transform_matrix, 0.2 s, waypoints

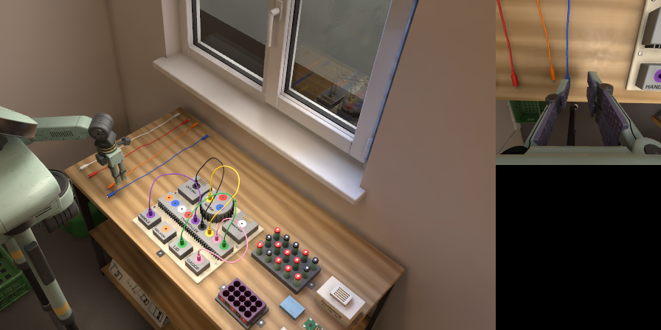R 504 113 892, 7 0 -100, 3 -100 1, 28. Base. Camera -35 -1012 2170, 52 47 -71, 70 -71 4
matrix: 0.997 0.027 0.071 0.504 0.027 -1.000 -0.004 0.113 0.070 0.006 -0.997 0.892; gripper: 0.028
base: 0.000 0.000 0.000

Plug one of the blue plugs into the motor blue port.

matrix: 1.000 0.012 0.014 0.493 0.012 -1.000 -0.002 0.133 0.014 0.002 -1.000 0.851
